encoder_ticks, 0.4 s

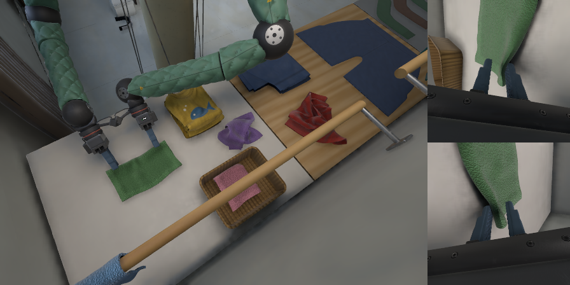R joints 9 25 -28 97 32 -42 -96, 766 -146 45, 64 42 -64, 55 33 77, 24. L joints 54 19 -104 95 7 -96 33, 682 -7 43, 68 36 -64, -56 -33 -76, 24. Torso joints 935. Base. Camera 1031 163 798, -42 6 -91, 4 100 5
2146,2332,1729,3147,2409,1569,956,24,2660,2261,863,3133,2127,956,2422,24,935,0,0,2048

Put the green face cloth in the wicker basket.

2122,2346,1744,3185,2409,1557,960,24,2656,2257,865,3158,2125,925,2425,24,935,0,0,2048
